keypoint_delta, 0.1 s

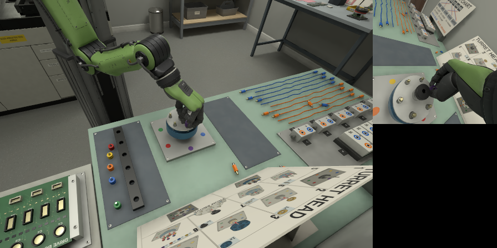R 26 407 380, -3 99 -9, 94 0 -35, 8, tips 15 34 124, 24 56 125, 6 56 125, -10 43 55. Base. Camera 1365, 4 74 67, 100 -5 0

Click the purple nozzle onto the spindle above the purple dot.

R500499500508499497493499502t501512497i499494497m500494497r500500500 B500500500
